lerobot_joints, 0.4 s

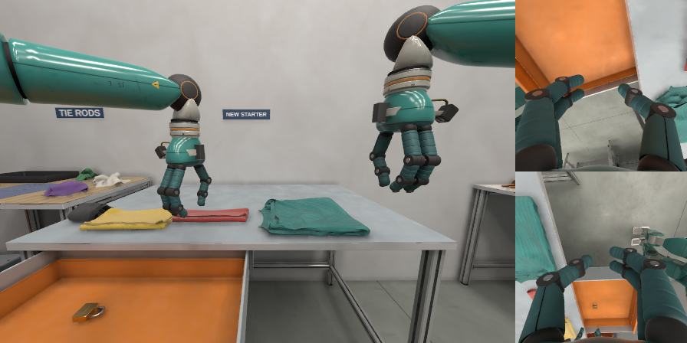R joints 78 58 -43 92 85 -109 -133, 504 -244 380, 0 1 -100, -100 -1 0, 24, tips 0 -21 146, 12 20 147, -12 20 146. L joints 89 43 -65 71 -94 93 23, 570 151 312, 0 -1 -100, 92 -38 0, 49, tips 0 34 145, 12 -32 146, -12 -33 147. Torso joints 475. Base. Head 0 9. Camera 201 0 442, 99 0 -15, 0 -100 0
{"right_j1.pos": 78.1, "right_j2.pos": 57.9, "right_j3.pos": -43.2, "right_j4.pos": 91.6, "right_j5.pos": 85.5, "right_j6.pos": -109.1, "right_j7.pos": -132.6, "right_grip.pos": 19, "right_thumb_x.pos": 0.0, "right_thumb_y.pos": -21.2, "right_thumb_z.pos": 145.7, "right_index_x.pos": 11.5, "right_index_y.pos": 20.0, "right_index_z.pos": 146.5, "right_middle_x.pos": -11.5, "right_middle_y.pos": 19.5, "right_middle_z.pos": 146.3, "left_j1.pos": 89.1, "left_j2.pos": 42.8, "left_j3.pos": -64.7, "left_j4.pos": 70.6, "left_j5.pos": -93.8, "left_j6.pos": 93.4, "left_j7.pos": 23.1, "left_grip.pos": 39, "left_thumb_x.pos": 0.0, "left_thumb_y.pos": 33.7, "left_thumb_z.pos": 145.4, "left_index_x.pos": 11.5, "left_index_y.pos": -32.3, "left_index_z.pos": 146.3, "left_middle_x.pos": -11.5, "left_middle_y.pos": -32.6, "left_middle_z.pos": 146.6, "t1.pos": 474.6, "forward.pos": 0.0, "left.pos": 0.0, "turn_left.pos": 0.0, "pan.pos": 0.1, "tilt.pos": 8.6}

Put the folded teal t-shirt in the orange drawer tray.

{"right_j1.pos": 78.1, "right_j2.pos": 57.9, "right_j3.pos": -43.1, "right_j4.pos": 91.7, "right_j5.pos": 85.5, "right_j6.pos": -109.1, "right_j7.pos": -132.6, "right_grip.pos": 19, "right_thumb_x.pos": 0.0, "right_thumb_y.pos": -22.0, "right_thumb_z.pos": 145.9, "right_index_x.pos": 11.5, "right_index_y.pos": 20.0, "right_index_z.pos": 146.5, "right_middle_x.pos": -11.5, "right_middle_y.pos": 19.5, "right_middle_z.pos": 146.0, "left_j1.pos": 89.2, "left_j2.pos": 42.9, "left_j3.pos": -64.7, "left_j4.pos": 70.7, "left_j5.pos": -93.8, "left_j6.pos": 93.5, "left_j7.pos": 23.2, "left_grip.pos": 39, "left_thumb_x.pos": 0.0, "left_thumb_y.pos": 33.1, "left_thumb_z.pos": 145.5, "left_index_x.pos": 11.5, "left_index_y.pos": -31.7, "left_index_z.pos": 146.2, "left_middle_x.pos": -11.5, "left_middle_y.pos": -32.3, "left_middle_z.pos": 146.6, "t1.pos": 474.6, "forward.pos": 1.7, "left.pos": -69.6, "turn_left.pos": -0.4, "pan.pos": 0.0, "tilt.pos": 8.6}
